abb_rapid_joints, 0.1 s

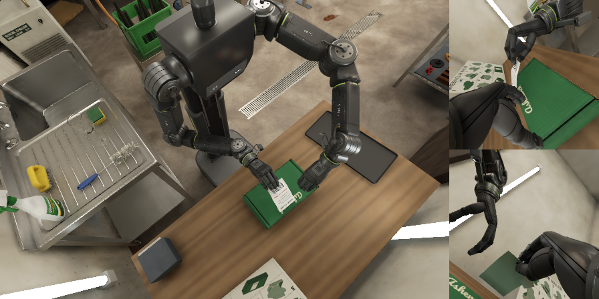R joints -10 11 -28 112 90 35 -91, 499 -111 179, 88 -7 -47, 47 -4 88, 0, tips 13 33 104, 18 42 105, 3 43 105, -10 38 102, -23 40 92. L joints 79 20 -98 68 -66 51 119, 560 8 145, 6 3 -100, 8 100 3, 68, tips 12 1 104, 18 -79 105, 3 -80 105, -10 -80 102, -23 -79 90. Torso joints 859. Base. Camera 584 -332 945, -38 21 -90, 65 75 -10
T_ROB_R: MoveAbsJ [-10.1,10.8,-28.3,112.3,90.3,34.6,-91.3], vmax, fine, tool0;
T_ROB_R: g_MoveTo 0.0;
T_ROB_R: Set_thumb [13.0,33.5,103.8];
T_ROB_R: Set_index [17.8,42.2,104.9];
T_ROB_R: Set_middle [3.4,42.6,105.0];
T_ROB_R: Set_ring [-10.0,38.1,102.0];
T_ROB_R: Set_little [-23.3,40.1,92.1];
T_ROB_L: MoveAbsJ [78.5,20.4,-98.0,67.8,-66.3,50.8,119.2], vmax, fine, tool0;
T_ROB_L: g_MoveTo 67.9;
T_ROB_L: Set_thumb [12.4,1.3,104.4];
T_ROB_L: Set_index [17.6,-78.8,105.0];
T_ROB_L: Set_middle [3.3,-79.7,105.1];
T_ROB_L: Set_ring [-10.1,-79.6,101.8];
T_ROB_L: Set_little [-22.8,-79.4,90.0];
Set_torso [858.7];
Set_base [0.0,0.0,0.0];

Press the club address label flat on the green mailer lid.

T_ROB_R: MoveAbsJ [-8.8,11.1,-30.0,111.6,91.1,35.9,-91.9], vmax, fine, tool0;
T_ROB_R: Set_thumb [14.0,42.3,100.8];
T_ROB_R: Set_index [17.2,36.6,102.6];
T_ROB_R: Set_middle [3.6,40.6,103.8];
T_ROB_R: Set_ring [-9.9,38.0,101.9];
T_ROB_R: Set_little [-23.4,40.6,92.1];
T_ROB_L: MoveAbsJ [78.6,20.5,-98.0,67.9,-66.3,50.8,119.3], vmax, fine, tool0;
T_ROB_L: g_MoveTo 68.0;
T_ROB_L: Set_thumb [12.4,1.8,104.3];
T_ROB_L: Set_index [17.6,-78.9,105.0];
T_ROB_L: Set_middle [3.3,-79.5,104.9];
T_ROB_L: Set_ring [-10.1,-79.4,101.9];
T_ROB_L: Set_little [-23.0,-80.6,89.5];
Set_base [0.0,-0.1,0.0];
